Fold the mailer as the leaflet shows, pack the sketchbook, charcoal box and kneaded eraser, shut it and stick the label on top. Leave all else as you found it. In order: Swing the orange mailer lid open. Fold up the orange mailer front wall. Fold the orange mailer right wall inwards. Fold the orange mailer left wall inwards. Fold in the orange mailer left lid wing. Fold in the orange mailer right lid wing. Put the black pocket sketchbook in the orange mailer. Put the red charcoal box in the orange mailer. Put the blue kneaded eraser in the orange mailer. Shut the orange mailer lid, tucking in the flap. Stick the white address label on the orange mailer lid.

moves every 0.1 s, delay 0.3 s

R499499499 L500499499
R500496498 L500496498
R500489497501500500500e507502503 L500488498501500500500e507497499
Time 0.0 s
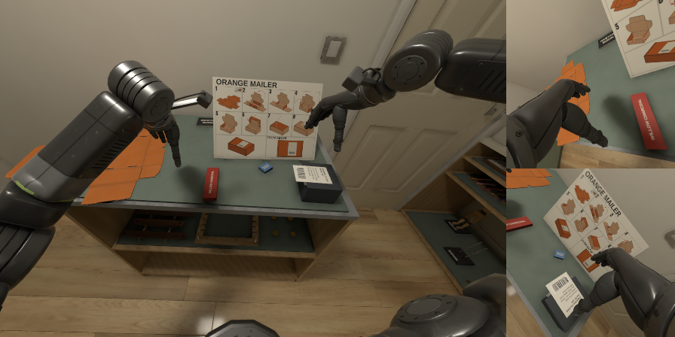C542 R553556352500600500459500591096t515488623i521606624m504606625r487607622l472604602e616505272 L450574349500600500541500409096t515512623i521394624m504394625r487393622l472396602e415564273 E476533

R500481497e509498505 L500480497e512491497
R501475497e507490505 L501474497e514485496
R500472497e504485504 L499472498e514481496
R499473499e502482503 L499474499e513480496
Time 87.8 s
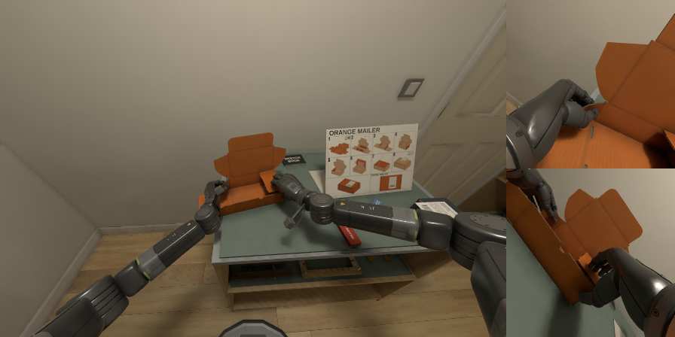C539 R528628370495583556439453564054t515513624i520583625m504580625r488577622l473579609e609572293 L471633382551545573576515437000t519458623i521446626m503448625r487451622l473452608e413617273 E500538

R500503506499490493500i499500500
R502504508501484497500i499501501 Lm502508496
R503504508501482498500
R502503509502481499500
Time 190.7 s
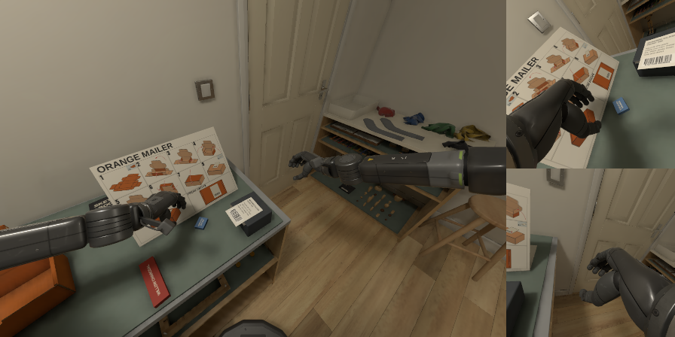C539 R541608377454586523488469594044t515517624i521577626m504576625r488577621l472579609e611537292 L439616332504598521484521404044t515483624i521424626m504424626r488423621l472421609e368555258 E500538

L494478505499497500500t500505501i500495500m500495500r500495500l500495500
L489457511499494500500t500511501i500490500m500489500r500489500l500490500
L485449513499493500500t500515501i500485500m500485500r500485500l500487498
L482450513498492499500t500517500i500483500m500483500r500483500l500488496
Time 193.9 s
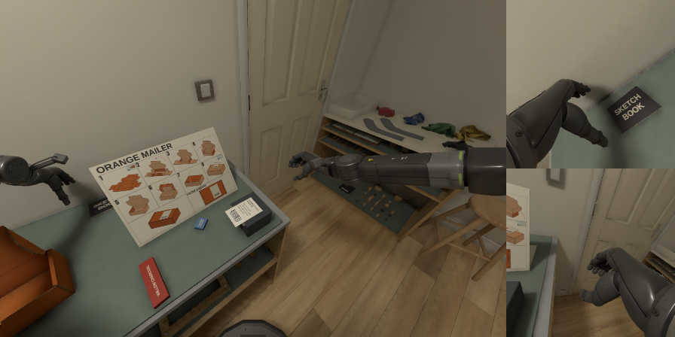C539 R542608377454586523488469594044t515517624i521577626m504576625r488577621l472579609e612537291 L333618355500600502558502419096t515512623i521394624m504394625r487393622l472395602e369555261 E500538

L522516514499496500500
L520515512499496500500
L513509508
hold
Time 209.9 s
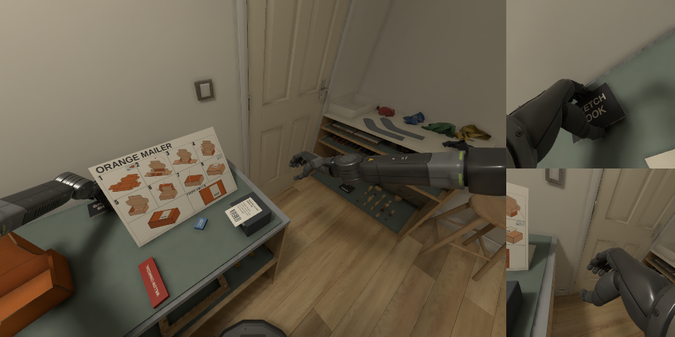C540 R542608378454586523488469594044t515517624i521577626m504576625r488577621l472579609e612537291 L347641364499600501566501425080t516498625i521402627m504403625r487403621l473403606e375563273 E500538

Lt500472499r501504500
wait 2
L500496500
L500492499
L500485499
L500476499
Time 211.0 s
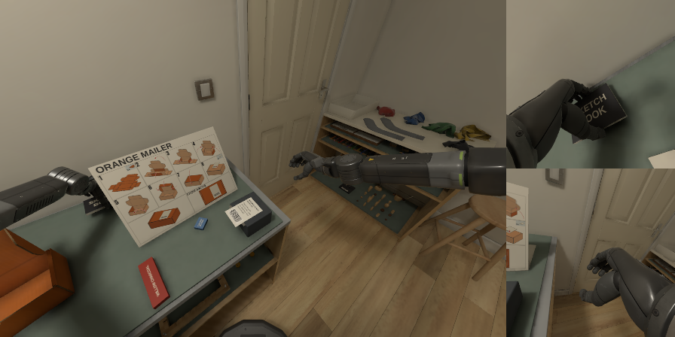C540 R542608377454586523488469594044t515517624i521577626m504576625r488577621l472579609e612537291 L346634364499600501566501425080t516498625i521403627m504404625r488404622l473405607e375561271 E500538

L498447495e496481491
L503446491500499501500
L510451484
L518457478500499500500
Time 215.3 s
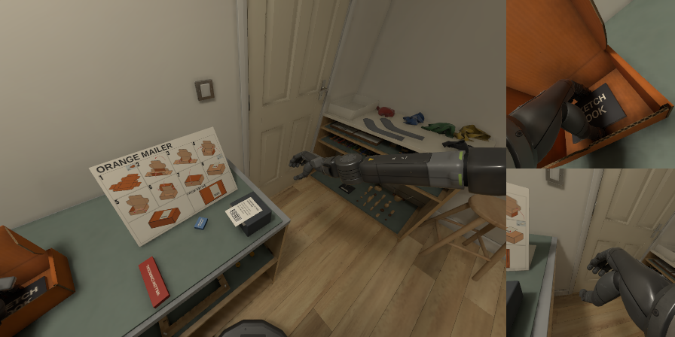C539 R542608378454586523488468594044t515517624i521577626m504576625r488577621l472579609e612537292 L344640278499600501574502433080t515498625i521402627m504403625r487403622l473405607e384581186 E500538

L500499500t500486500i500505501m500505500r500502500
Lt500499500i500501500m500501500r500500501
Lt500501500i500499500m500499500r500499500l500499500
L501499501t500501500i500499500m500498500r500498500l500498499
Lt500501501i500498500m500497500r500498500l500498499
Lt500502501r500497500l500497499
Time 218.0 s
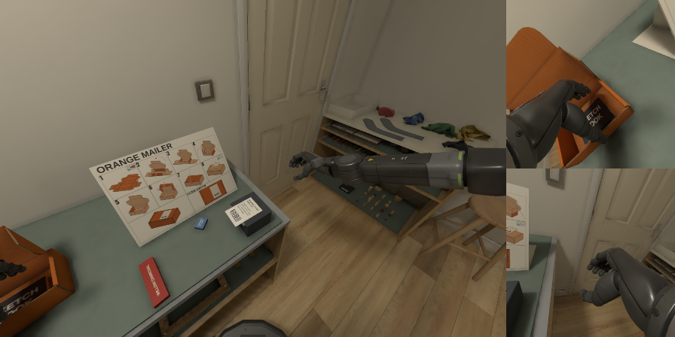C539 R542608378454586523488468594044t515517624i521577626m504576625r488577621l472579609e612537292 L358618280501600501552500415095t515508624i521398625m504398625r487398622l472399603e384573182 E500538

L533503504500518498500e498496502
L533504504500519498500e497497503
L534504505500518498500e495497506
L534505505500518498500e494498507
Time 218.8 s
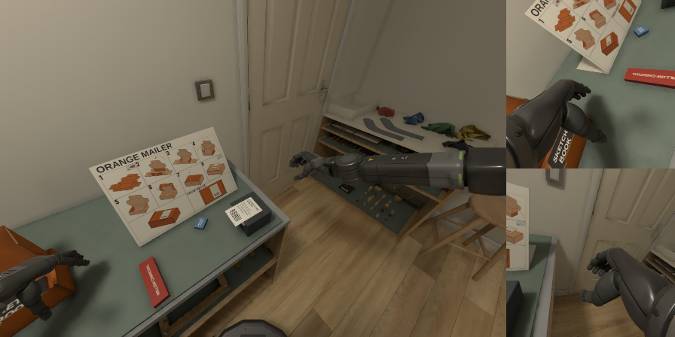C539 R542608378454586523488468594044t515517624i521577626m504576625r488577621l472579609e612537292 L387621284506600498499498400095t515508624i521398625m504398625r487398622l472399604e382570183 E500538

L533508506500518498500e487497519
L533509506500518498500e486497522
L532509507500518498500e485496526
L531510507500519498500e483489533
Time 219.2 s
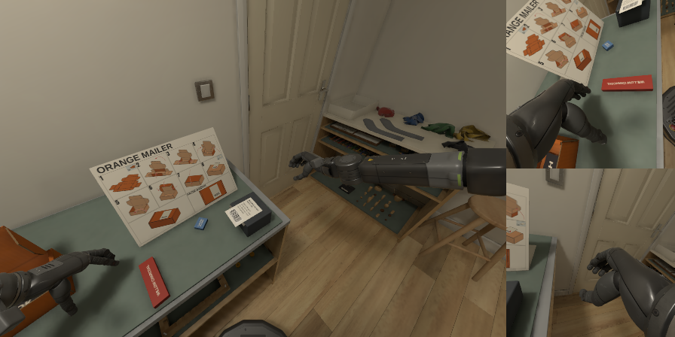C539 R542608378454586523488468594044t515517624i521577626m504576625r488577621l472579609e612537292 L402624286508600496472498404095t515508624i521398625m504398625r487398622l472399604e377568189 E500538

L530511508500518498500e481480540
L529513509499518498500e482479549
L529515511499518498500e484480555
L522513509500514498500e490486543
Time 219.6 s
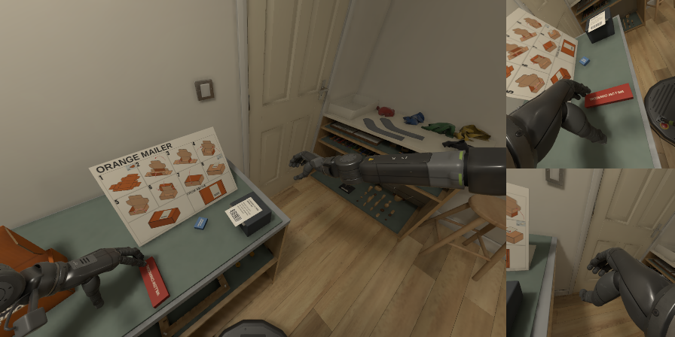C539 R542608378454586523488468594044t515517624i521577626m504576625r488577621l472579609e612537292 L417629289509599493443499418095t515508624i521398625m504398625r487398622l472399604e369563206 E500538

L510506504
hold
hold
hold
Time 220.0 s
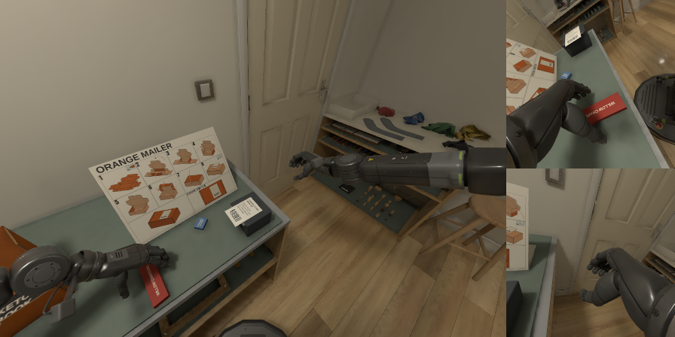C540 R542608378454586523488469594044t515517624i521577626m504576625r488577621l472579609e612537291 L427635292509599490426500433095t515508624i521398625m504398625r487398622l472399604e364557223 E500538

hold
L501502500t500494500i500505500m500505500r501504499l501520506
L501505500t500489500i500511500m500511500r501510499l501526506
L501506499t500489500i500511500m500512500r500511500l501522503
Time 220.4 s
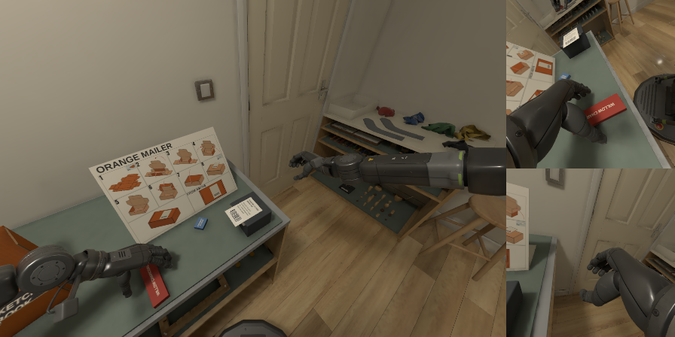C539 R542608378454586523488468594044t515517624i521577626m504576625r488577621l472579609e612537292 L427635292510599490426500432095t515508624i521398625m504398625r487398622l472399604e364557223 E500538

L501506499t500489500i500510500m500512500r500512500l500513500
L501505499t500488500i500511500m500512500r500512500l500504500e498497507
L501505500t500488500i500510500m500512500r500512500l500503500e499495508
L501506500t500490500i500510500m500512500r500512500
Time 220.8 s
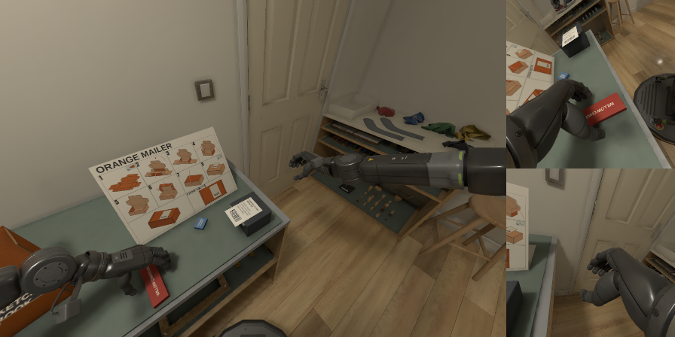C539 R542608378454586523488469594044t515517624i521577626m504576625r488577621l472579609e612537292 L428637292510599490426500432072t515497625i521410626m504410625r488409622l473425609e364557225 E500538

L501506500t500490500i500512500m500512500r500512500
Lt500491500i500508500m500505500r500505500
Lt500501500i500507500m500500499
Lt500497499i500502499m500502499r500501500l500503500
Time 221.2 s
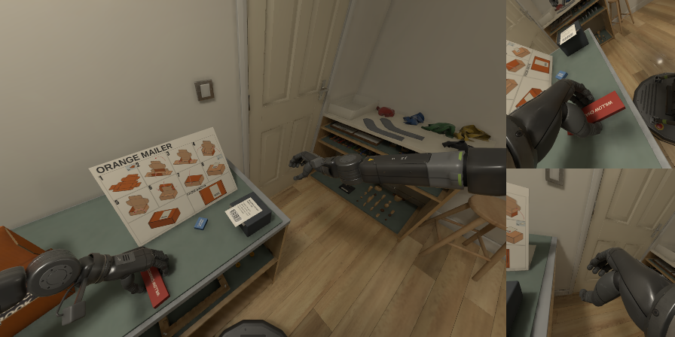C539 R542608378454586523488468594044t515517624i521577626m504576625r488577621l472579609e612537292 L428640292510599490426500432047t515484625i521421626m504423625r488423622l473429609e364556227 E500538

L500500499t501491498i500504499m500504499
Lt501485497i500506498m500505499r500502499
hold
Li500507499l500501500
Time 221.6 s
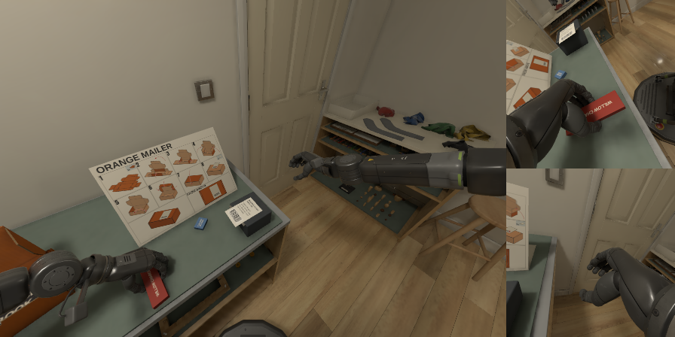C539 R542608378454586523488468594044t515517624i521577626m504576625r488577621l472579609e612537292 L428641292510599490426500432039t515482624i521428626m504428625r488428622l473431609e364556228 E500538

Lr500501500
hold
Ll500501500
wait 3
L501495500
L501490500
L500483500
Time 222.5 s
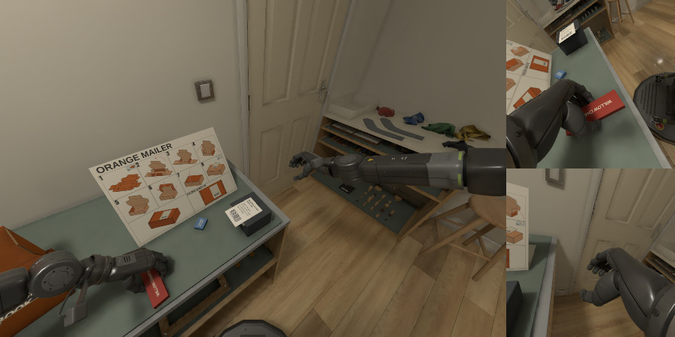C539 R542608378454586523488468594044t515517624i521577626m504576625r488577621l472579609e612537292 L428641292510599490426500432037t515480624i521428626m504428625r487428621l473432609e364556228 E500538

L498478499500499500500
L489478499500493500500
L477481498500486500500
L471484497500482500500
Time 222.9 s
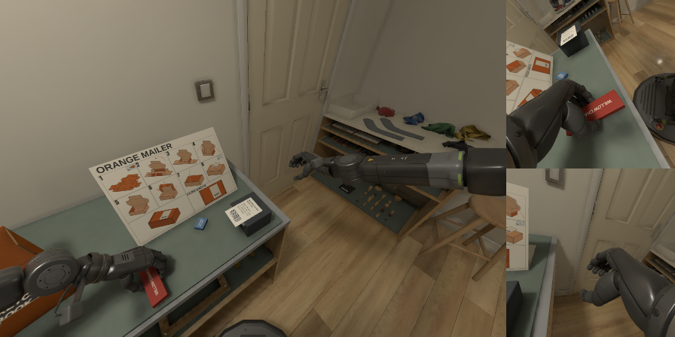C539 R542608378454586523488469594044t515517624i521577626m504576625r488577621l472579609e612537292 L428637292510599490426500432037t515480624i521428626m504428625r487428621l473432609e364556225 E500538

L470487496500481500500
L469488495500482500500
L469488495500482500500
L470489494500482500500
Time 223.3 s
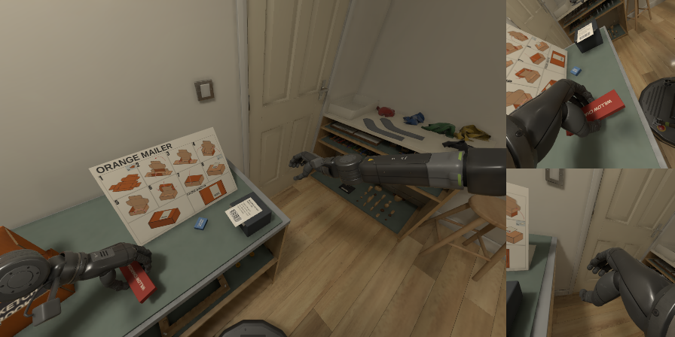C539 R542608378454586523488468594044t515517624i521577626m504576625r488577621l472579609e612537292 L418628291512599493442501418037t515480624i521428626m504428625r487428621l473432609e367555208 E500538

L470489494500482500500e513501473
L469488494500482501500e513501475
L470489493499482501500e512499478
L470490492499482500500e512498479
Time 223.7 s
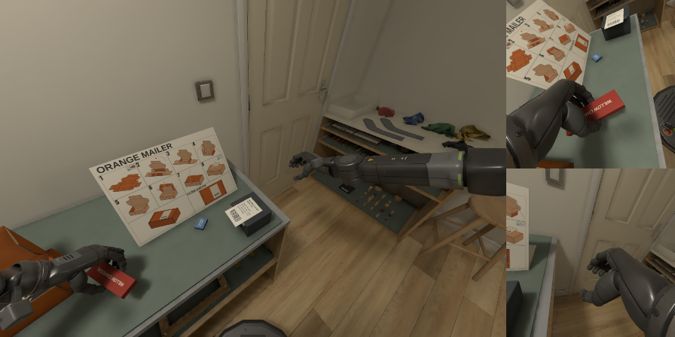C539 R542608378454586523488468594044t515517624i521577626m504576625r488577621l472579609e612537292 L404623289514599496467501406037t515480624i521428626m504428625r487428621l473432609e373555195 E500538

L469490492500482500500
L470491492500482500500t499487498m501505499r500502500
L470492492500482500500
L470494491500482500500e510500487
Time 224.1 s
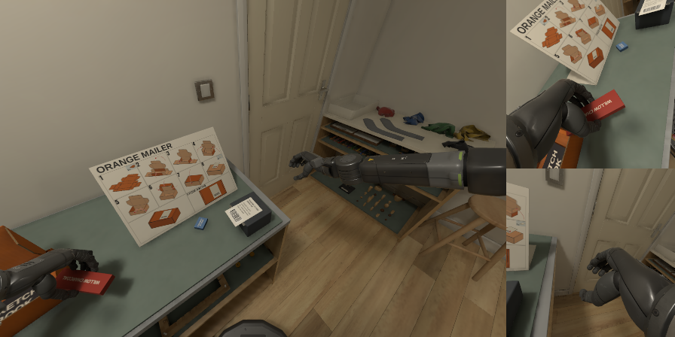C539 R542608378454586523488468594044t515517624i521577626m504576625r488577621l472579609e612537292 L391619286514599499494500400037t515480624i521428626m504428625r487428621l473432609e378554186 E500538

L469495491500482500500e509501488
L469497491500482501500e507500492
L469499492500482501500e505500494
L469501492499482500500e503502496
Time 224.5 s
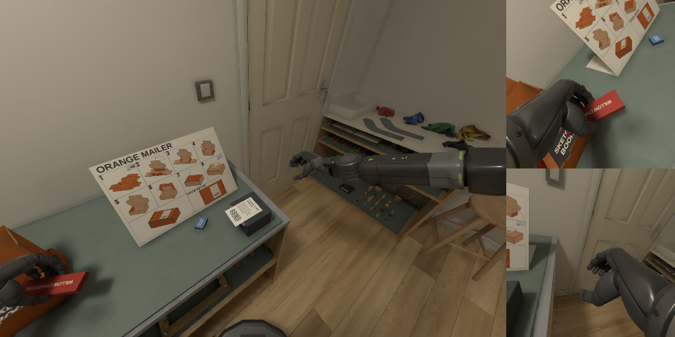C539 R542608378454586523488468594044t515517624i521577626m504576625r488577621l472579609e612537292 L377616282514599504522500402037t515480624i521429626m504428625r487428622l473432609e383553180 E500538

L469502492499482500500
L469504492500481500500
L470506493500482501500
L470508494500482501500e498507503
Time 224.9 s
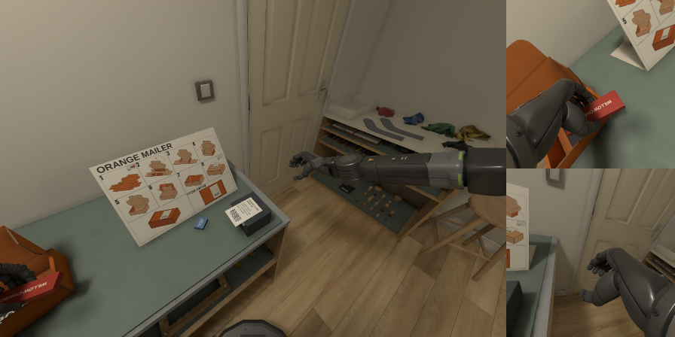C539 R542608378454586523488468594044t515517624i521577626m504576625r488577621l472579609e612537292 L365616279513599507544500410037t515480624i521429626m504428625r487428622l473432609e384554178 E500538

L472510495500483500500e497512505
L481519499500489500500
L491527503
L495532505
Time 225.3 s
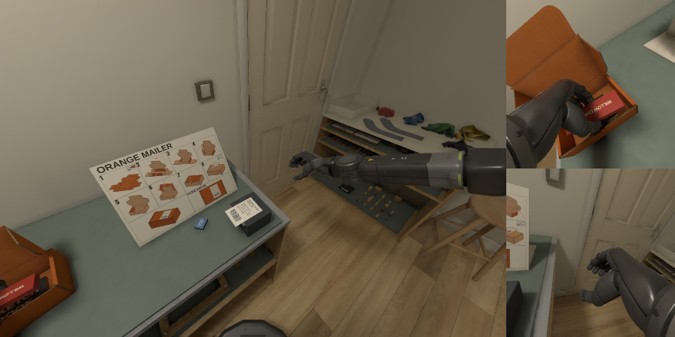C539 R542608378454586523488468594044t515517624i521577626m504576625r488577621l472579609e612537292 L349619275510599510570500428037t515480624i521429626m504428625r487428622l473432609e384557179 E500538

L496531505
L499522504
L501512502e498507503
L501504500e500506500
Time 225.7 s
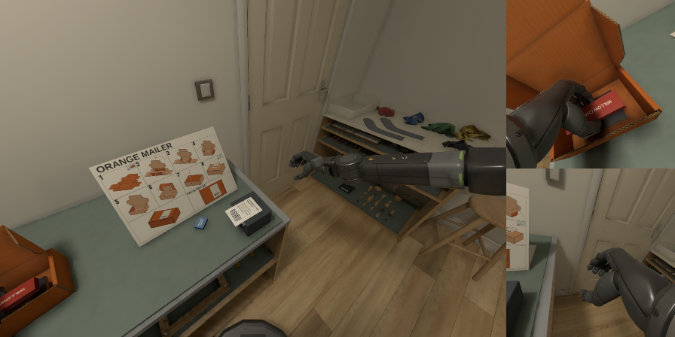C539 R542607378454586523488468594044t515517624i521577626m504576625r488577621l472579609e612537292 L344632276510599511574500433037t515480624i521429626m504428625r487428622l473432609e380561183 E500538

hold
hold
hold
Lt500490498i500505499m500504499
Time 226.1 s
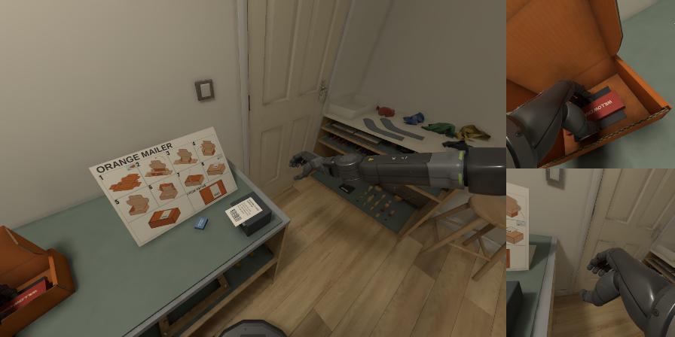C539 R542608378454586523488468594044t515517624i521577626m504576625r488577621l472579609e612537292 L344637277510599511574500433037t515481624i521429626m504428625r487428622l473432609e380563184 E500538

Lt500497500i500502500m500501500r500501500
Lt500501500i500499500m500499500r500499500l500499500
Lt500501500i500499500r500498500l500498500
Lt500501500i500498500m500498500r500498500l500497500
Lt500502500i500498500m500497500r500497500l500497500
Lt500505500i500493500m500494500r500494500l500494500
L501499501t500509500i500489500m500490500r500489500l500485500
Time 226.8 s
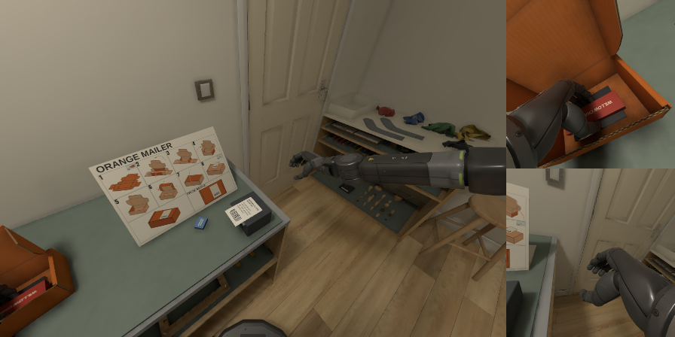C539 R542607378454586523488468594044t515517624i521577626m504576625r488577621l472579609e612537292 L344637276510599511574500433041t515483625i521427626m504427625r487427622l473431609e380563184 E500538

L501499501t500508500i500490500m500490500r500490500l499484500
Lm500492500
Lm500495500l500497500
Ll500499500
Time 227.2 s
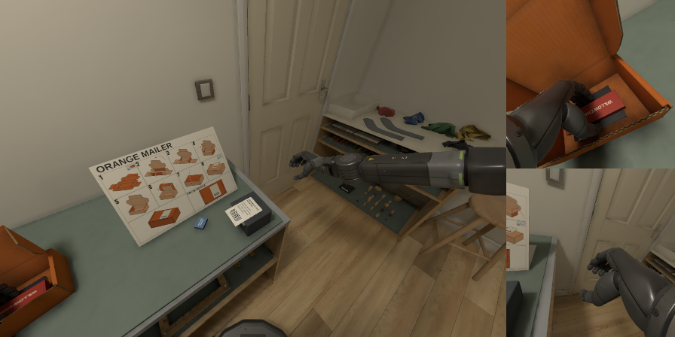C539 R542607378454586523488468594044t515517624i521577626m504576625r488577621l472579609e612537292 L344637276510599511574500433059t515491625i521416626m504417625r487416622l473416609e380563184 E500538

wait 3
Lm500501500
L501498501
L501490501
L501482500m500501500
L503477497
